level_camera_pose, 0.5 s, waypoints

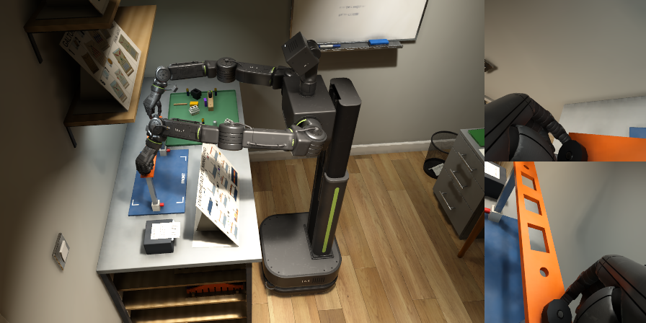R -426 1133 1497, 0 100 1, -62 1 -78, 18, tips 13 18 104, 13 60 105, 6 36 62, -8 33 55, -18 33 50. L -406 1133 1137, 0 100 0, 68 -1 73, 17, tips 12 -18 104, 13 -59 106, 5 -36 62, -8 -34 55, -18 -33 50. Base. Camera 1386, -1 69 72, 100 2 0
R393783624500600501438501422018t500500500i500500500m500500500r500500500l500500500 L399783534500600500568499573017t500500500i500500500m500500500r500500500l500500500 B500500500

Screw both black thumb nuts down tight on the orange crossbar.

R394783624500600501410501456001t501513497i502486497m500500497r500500498l500500498 L399783535501600500593499538000t502480495i503520494m500500497r500500497l501500498
